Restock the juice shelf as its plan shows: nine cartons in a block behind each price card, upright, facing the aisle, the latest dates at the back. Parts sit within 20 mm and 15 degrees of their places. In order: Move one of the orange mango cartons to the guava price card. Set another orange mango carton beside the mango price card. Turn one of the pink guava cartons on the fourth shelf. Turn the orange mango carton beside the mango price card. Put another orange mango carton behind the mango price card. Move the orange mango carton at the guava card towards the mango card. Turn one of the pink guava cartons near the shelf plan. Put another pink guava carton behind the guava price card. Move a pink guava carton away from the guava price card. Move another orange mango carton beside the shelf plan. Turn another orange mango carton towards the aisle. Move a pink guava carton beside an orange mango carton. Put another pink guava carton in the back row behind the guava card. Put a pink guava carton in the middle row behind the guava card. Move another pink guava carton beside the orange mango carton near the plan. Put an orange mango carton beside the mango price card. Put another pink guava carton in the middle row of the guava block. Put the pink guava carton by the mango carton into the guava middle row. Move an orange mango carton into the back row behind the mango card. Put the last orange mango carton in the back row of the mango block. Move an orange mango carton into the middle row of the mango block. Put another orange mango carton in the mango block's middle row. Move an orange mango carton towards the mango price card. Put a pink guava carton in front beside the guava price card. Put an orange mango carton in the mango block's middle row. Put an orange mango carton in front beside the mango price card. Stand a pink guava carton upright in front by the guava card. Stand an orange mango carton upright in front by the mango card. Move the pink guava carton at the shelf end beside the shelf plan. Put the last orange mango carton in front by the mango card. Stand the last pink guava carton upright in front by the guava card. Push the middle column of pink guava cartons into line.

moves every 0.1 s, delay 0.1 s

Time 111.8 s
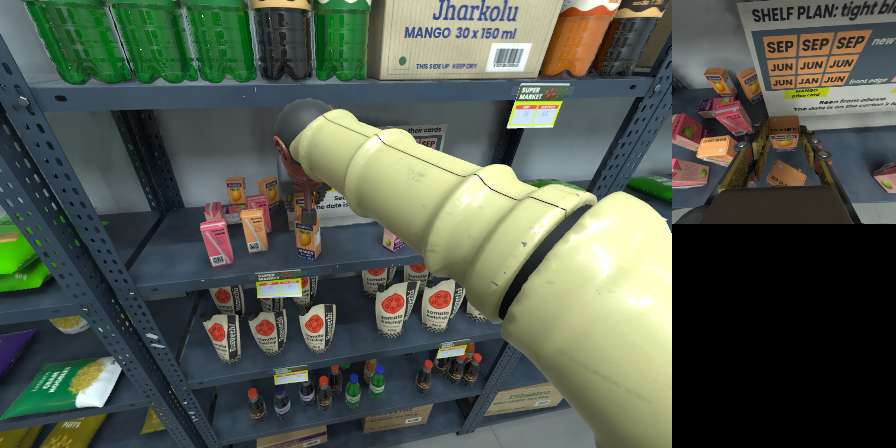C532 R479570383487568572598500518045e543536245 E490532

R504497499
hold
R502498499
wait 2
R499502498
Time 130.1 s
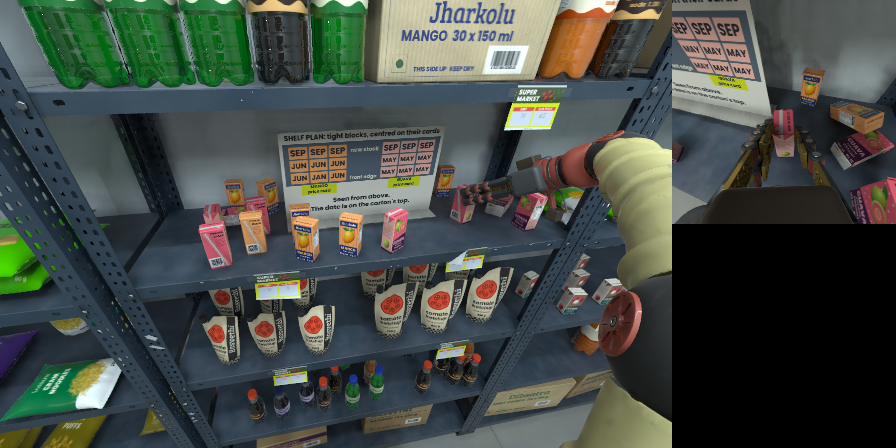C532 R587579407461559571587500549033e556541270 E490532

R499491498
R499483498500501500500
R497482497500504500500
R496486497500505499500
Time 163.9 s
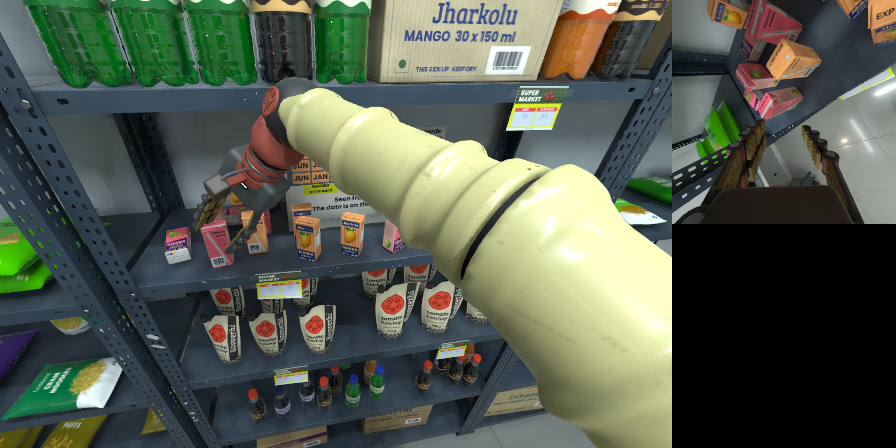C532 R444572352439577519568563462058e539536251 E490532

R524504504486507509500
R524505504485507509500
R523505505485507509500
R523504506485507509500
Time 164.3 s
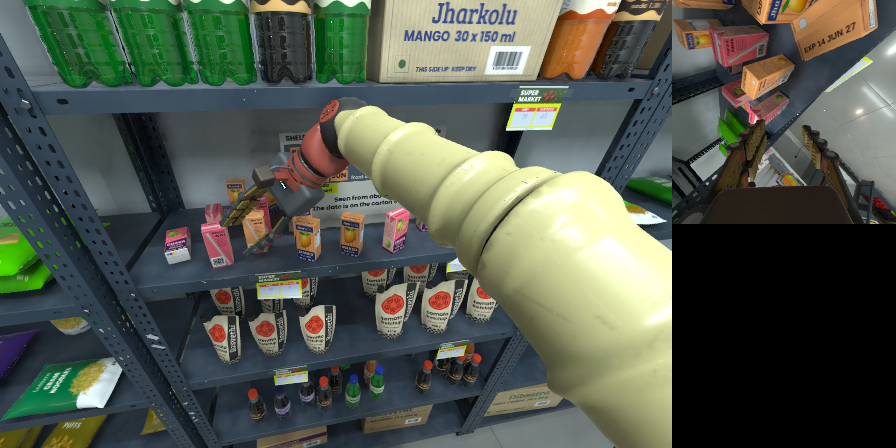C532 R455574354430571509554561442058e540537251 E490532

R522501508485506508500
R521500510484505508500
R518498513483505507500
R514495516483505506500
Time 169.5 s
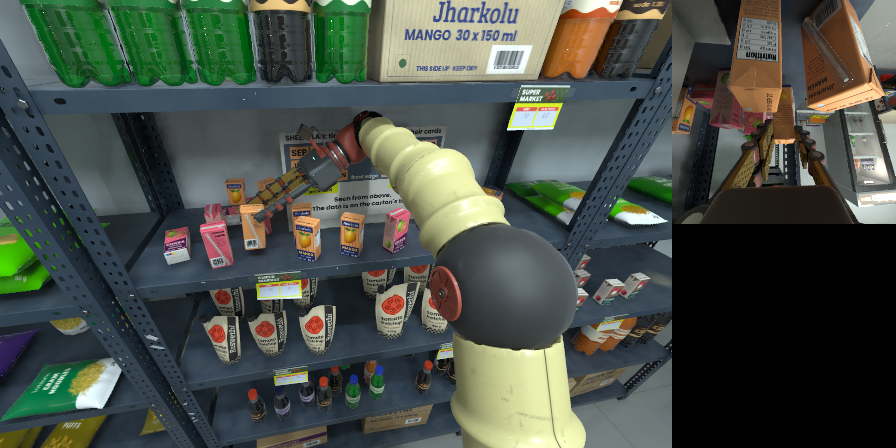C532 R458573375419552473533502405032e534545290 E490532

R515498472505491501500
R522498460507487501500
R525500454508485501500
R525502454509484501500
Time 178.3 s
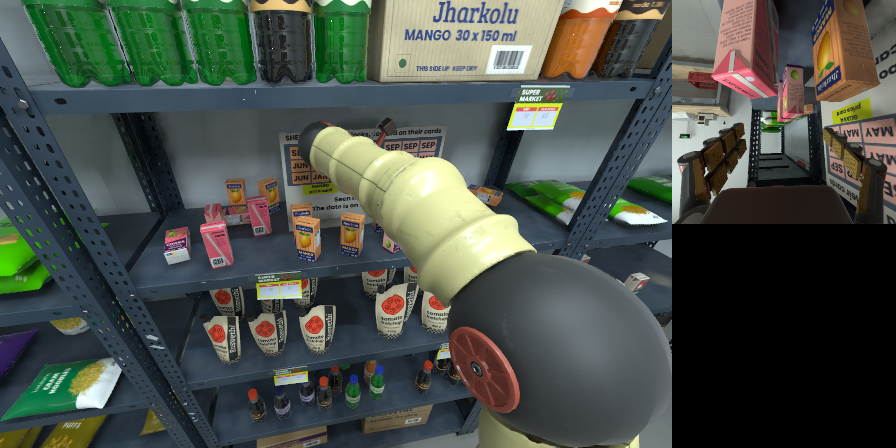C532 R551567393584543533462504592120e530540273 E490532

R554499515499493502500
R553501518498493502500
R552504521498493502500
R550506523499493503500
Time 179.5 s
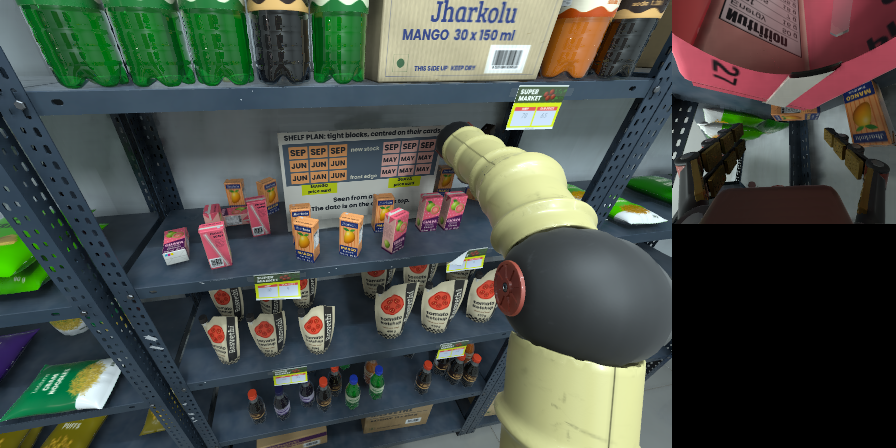C532 R605580428564556553433505575120e546543285 E490532

hold
hold
hold
hold
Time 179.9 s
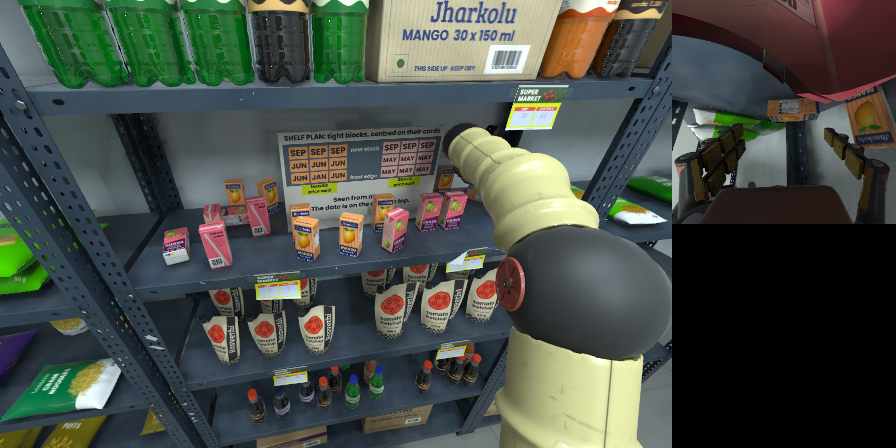C532 R606581430562556555432503573120e547544287 E490532

hold
hold
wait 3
R499499499
R498499498
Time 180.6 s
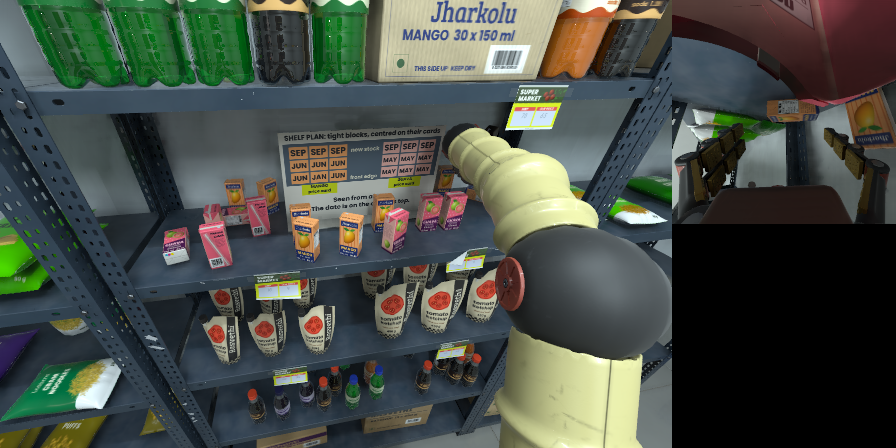C532 R606581430562556555432503573120e547544287 E490532

hold
hold
R499498499
hold
R501500501
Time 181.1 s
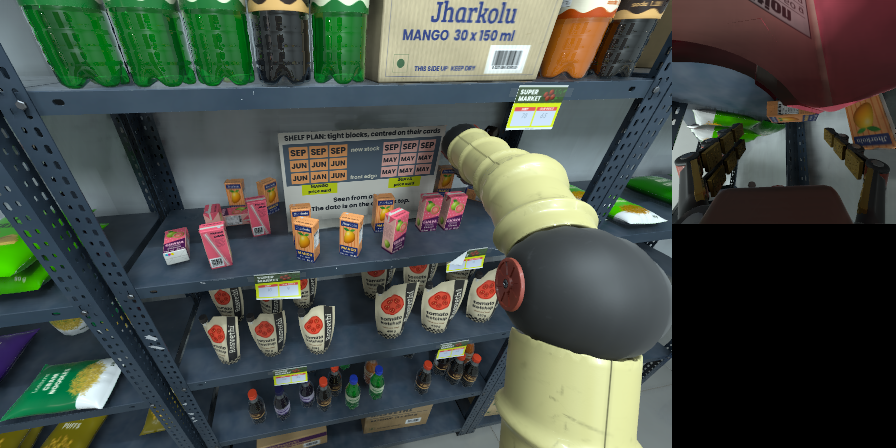C532 R606581430562556555432503573120e547544287 E490532

R507503507502499500500
R511507511503497500500
R509508511504494501500
R503506507504493502500
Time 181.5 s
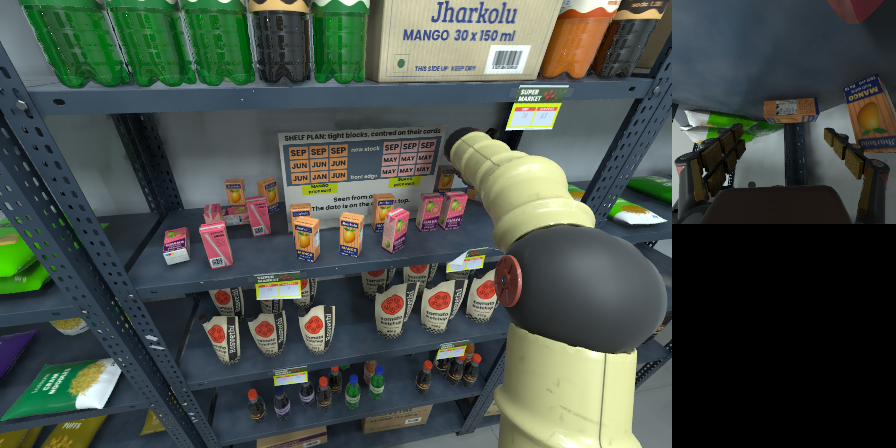C532 R609583433560555558430502572120e549545289 E490532

R499503502503494503500
R496504500500495503500
R496510501497497502500
R497514503495500502500
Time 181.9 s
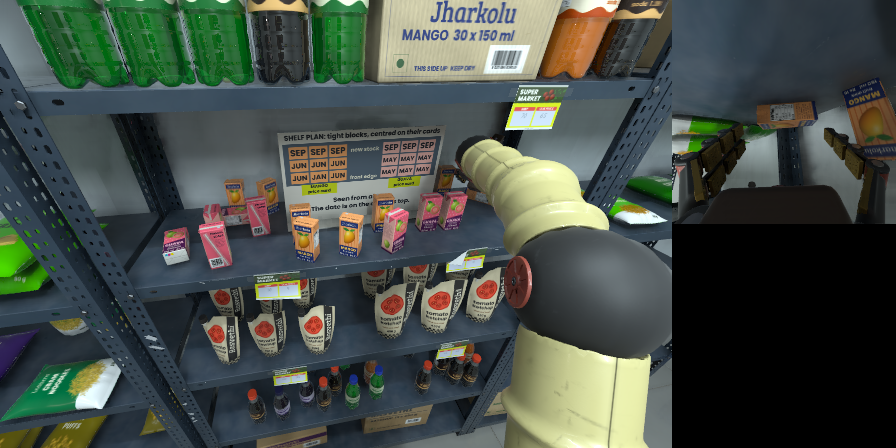C532 R609587436553555564424497565120e550545288 E490532

R499513503496502501500
R500509502497502500500
hold
hold
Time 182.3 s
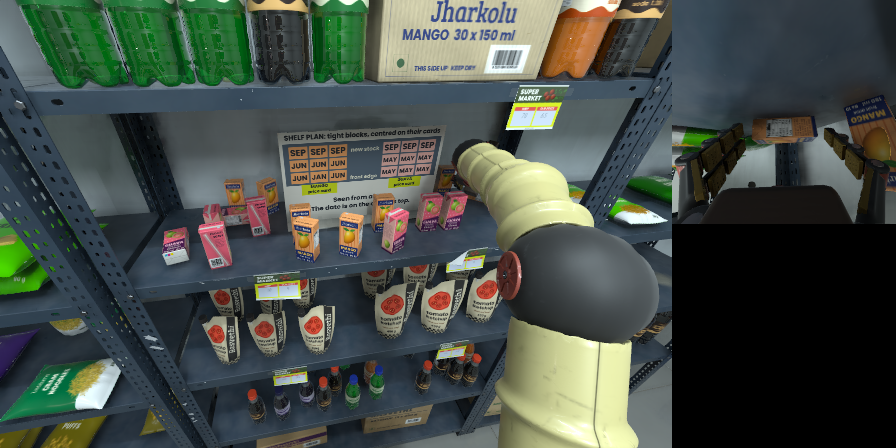C532 R609593437553560560425500566120e551547292 E490532

R499498497500500500460
R499499498500500500460
R499499499500500500460
hold
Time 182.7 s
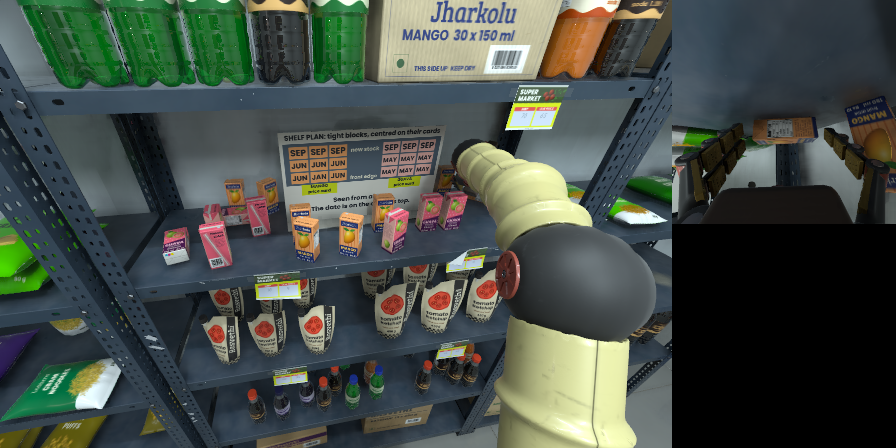C532 R609593437553560560425500566120e551547292 E490532

hold
R499497499500500500460
R499498499500500500460
R499498499500500500460
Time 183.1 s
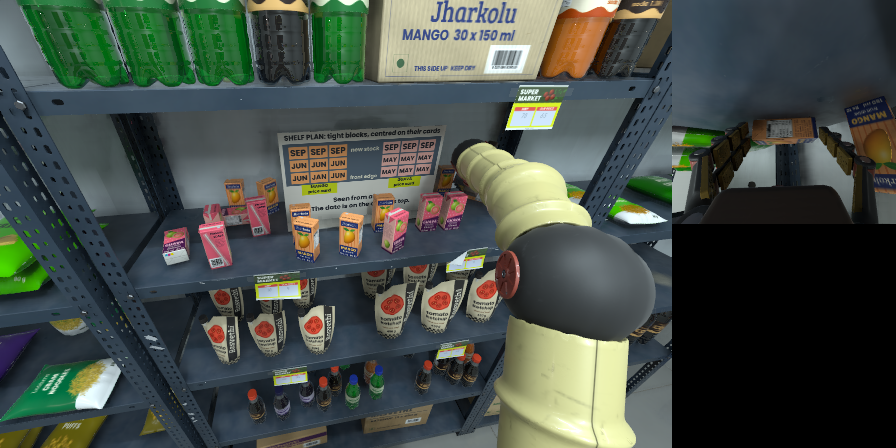C532 R609593437553560560425500566103e551547292 E490532

R499499498500500500490
R499499498500500500490
R499498498500500500490
R500493498
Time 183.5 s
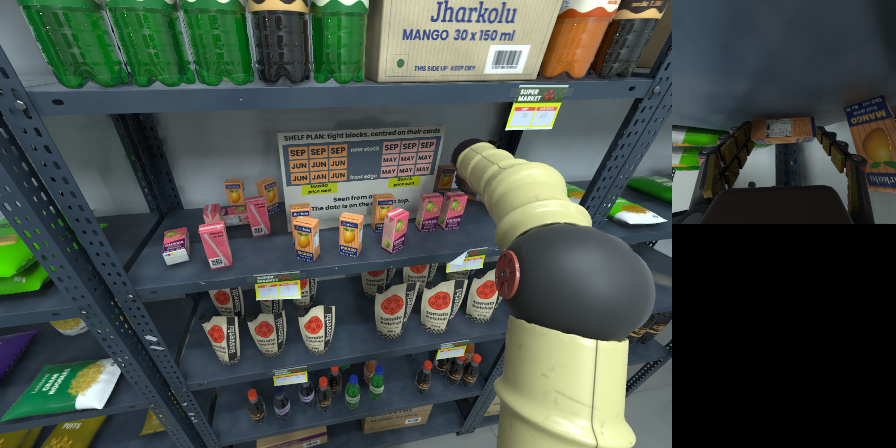C532 R609593437553560560425500566098e551547292 E490532

R500485499500501500500
R502485498501503499500
R503492497501505498500
R503496497501504498500
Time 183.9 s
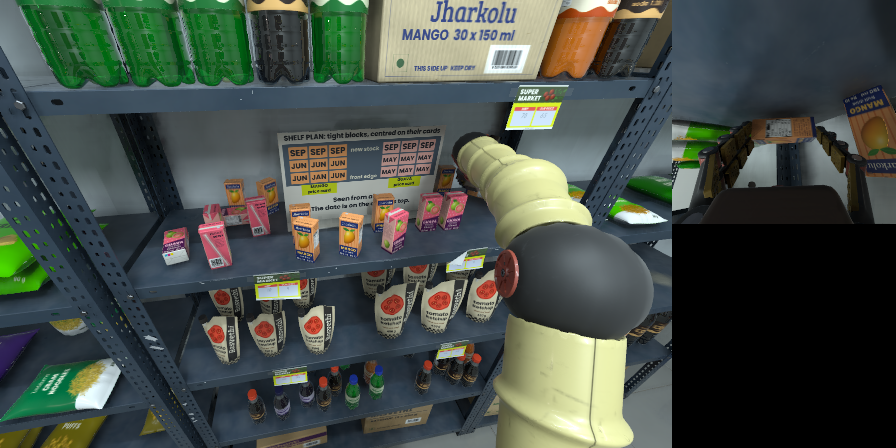C532 R609589437554560559426500568097e551547293 E490532

hold
hold
R499497498
hold
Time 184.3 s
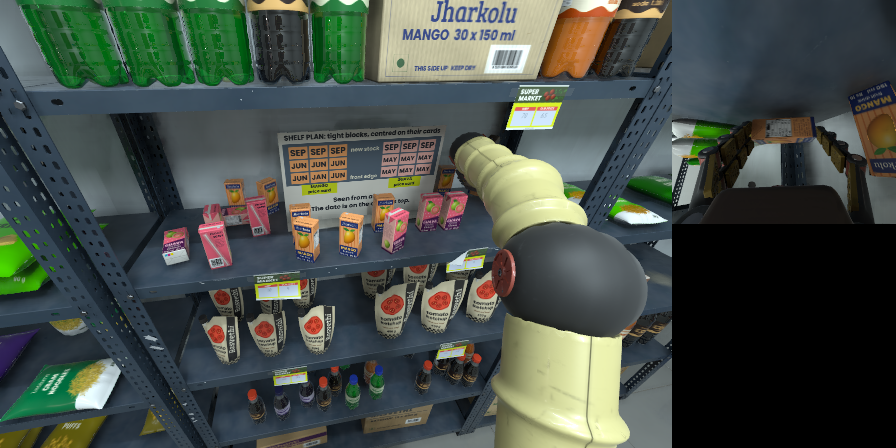C532 R610589436557559557429501570097e550547293 E490532

R500497497500502500500
R503496492500506500500
R505495486500510500500
R507494481500514501500
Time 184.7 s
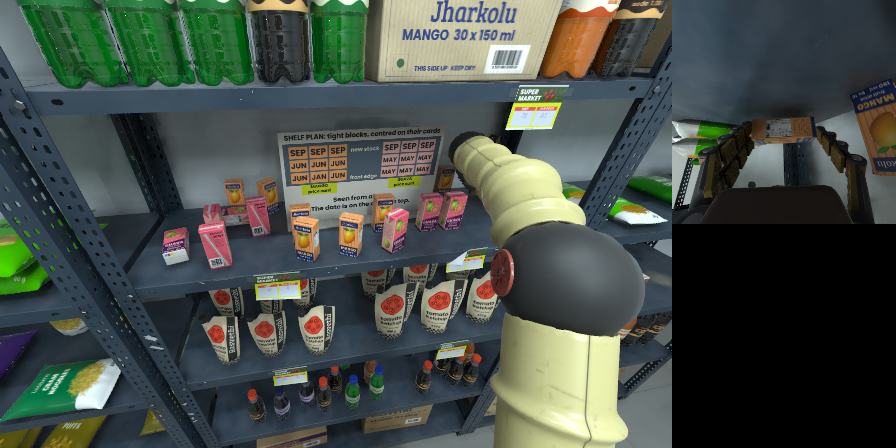C532 R611589435559559554432501573097e550547294 E490532

R508493478500517501500
R508495477500518500500
R508497476500518500500
R507498476500518500500
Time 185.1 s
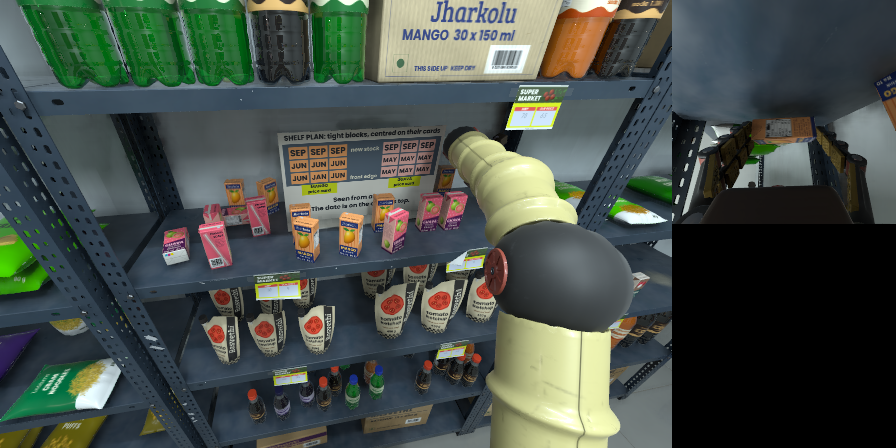C532 R615587427569560539451500587097e549548295 E490532

R507498475500518500500
R507498474500519500500
R506499475500518500500
R505500477499517500500
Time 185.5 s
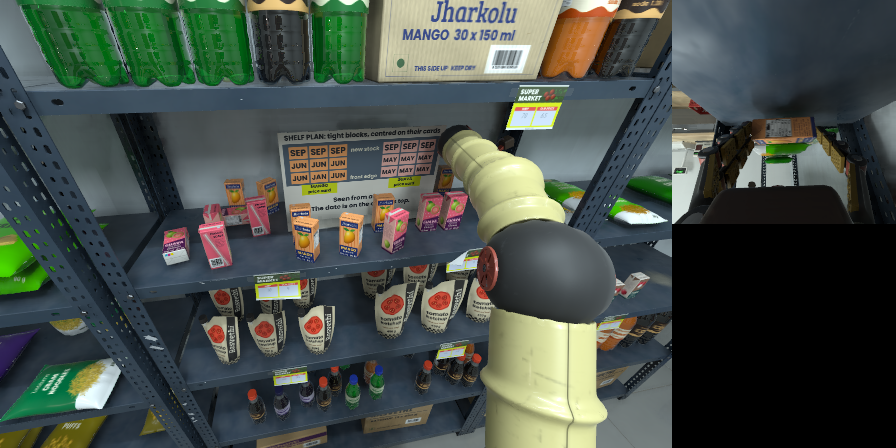C532 R618587416577561520476499597097e549549298 E490532

R504499479499516499500
R503498483500513499500
R502499488500509500500
hold
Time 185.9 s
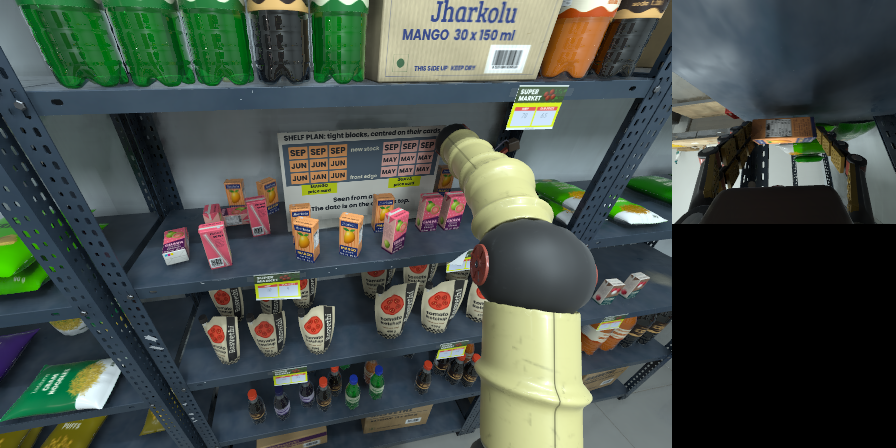C532 R620588408580560502498499600097e549551302 E490532

hold
hold
hold
hold
R500502495500503500500
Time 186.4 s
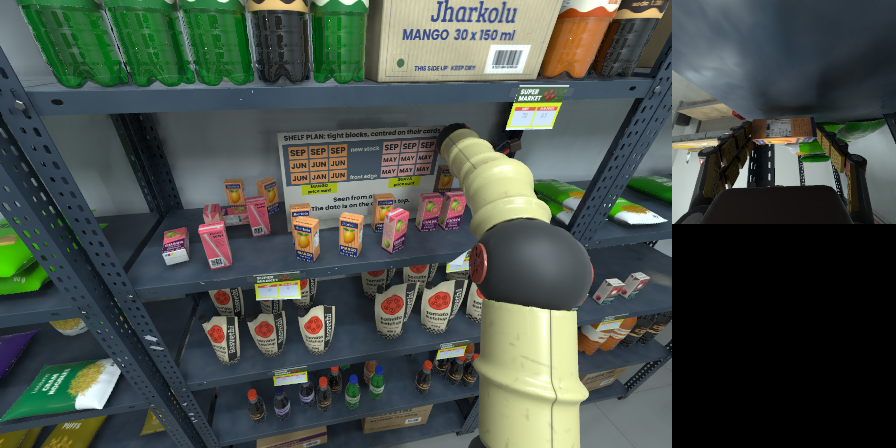C532 R621588407579561499502499600097e550552303 E490532

R500505492500506500500
R500508493
R499509496500502500513
R499506497
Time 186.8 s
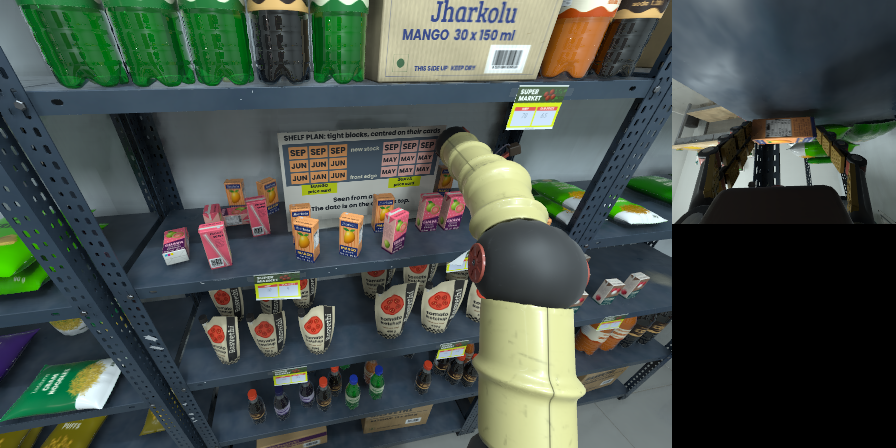C532 R621591405579561494507500600097e550553304 E490532

hold
hold
hold
hold
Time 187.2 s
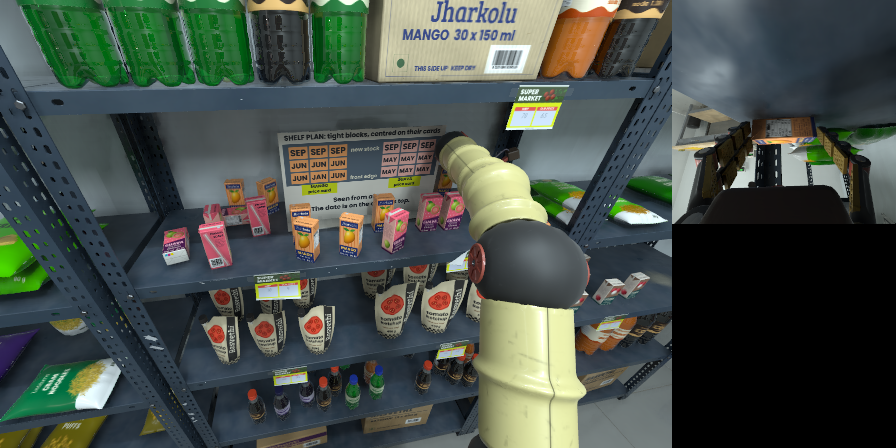C532 R621593405579561494508499600105e550553305 E490532

hold
hold
R495493497
R491487496501501501500
R487482494502502502500
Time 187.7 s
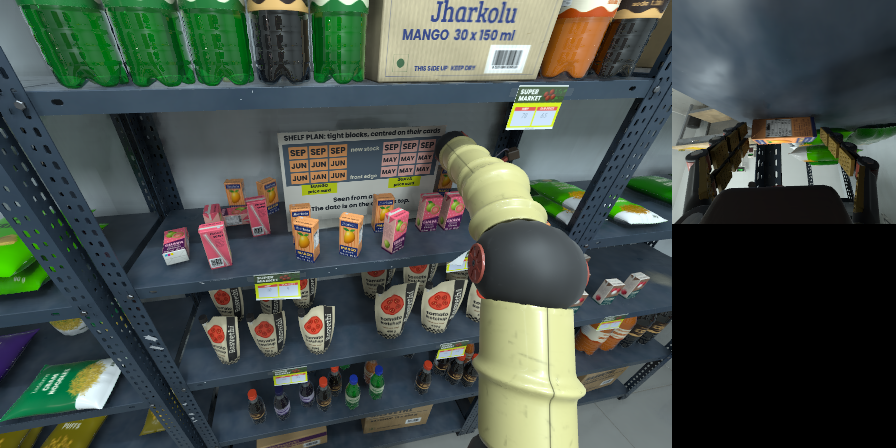C532 R621592404579561494508500600110e550553304 E490532

R484481492502503502460
R477480488503505501460
R470480485504508502460
R466485479504510502500
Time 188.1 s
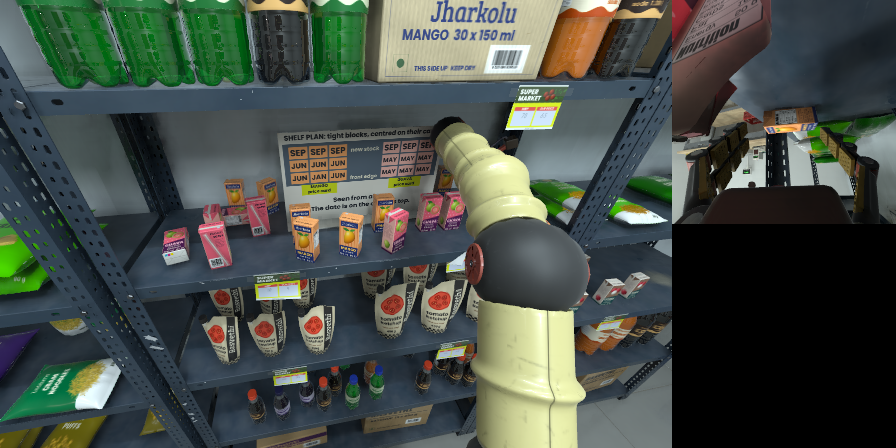C532 R613585401577563492513496599110e548551302 E490532

R465493474504512503500
R464502469505515504460
R463509466506517505460
R464511464505517505500
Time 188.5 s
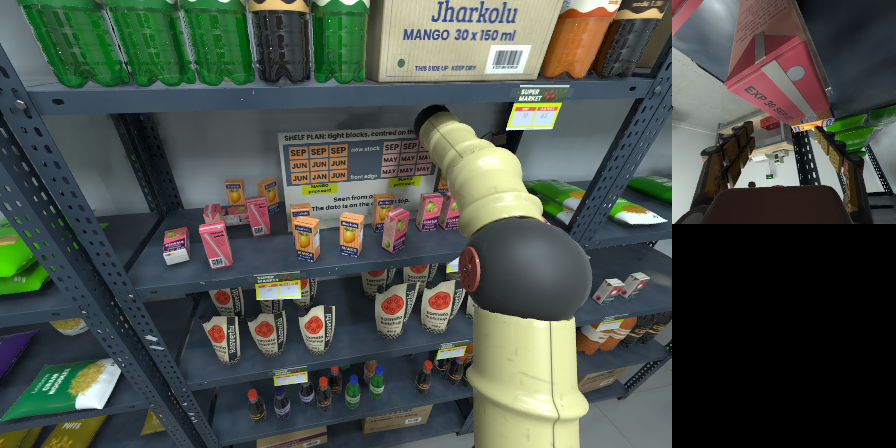C532 R599582391572567484531489595090e544548298 E490532

R465511464505518506500
R466512465505518508500
R466512466505517508500
R466511466505517508500
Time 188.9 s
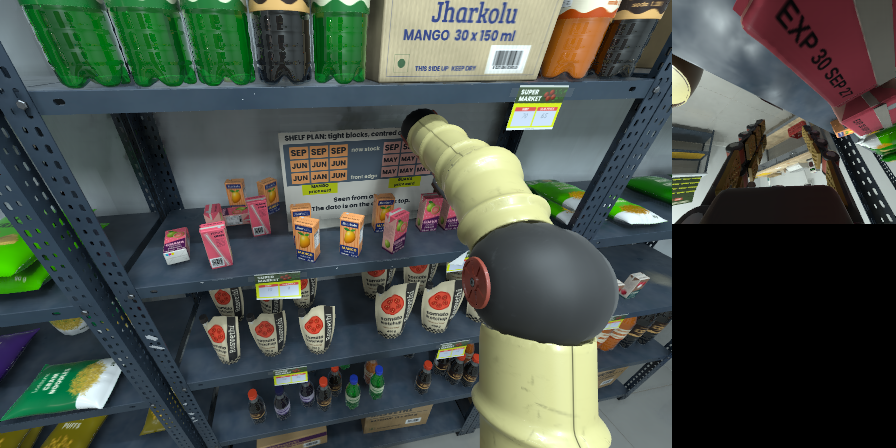C532 R583587376561575474554485583058e541545290 E490532

R465512467505518508500
R464512470505518509500
R464512472505518509500
R464511474504517509500
